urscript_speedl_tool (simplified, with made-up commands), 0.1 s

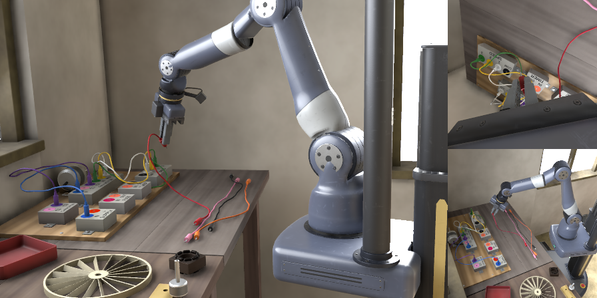R -178 287 1571, -21 93 30, 44 36 -82, 11. Base. Camera 458, -1 20 98, 100 4 0

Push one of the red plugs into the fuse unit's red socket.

speedl(in_tool([-0.159, 0.086, -0.010, -0.09, -0.39, 0.63]), a=5)
rq_move(254)
set_base([0.000, 0.000, 0.00])
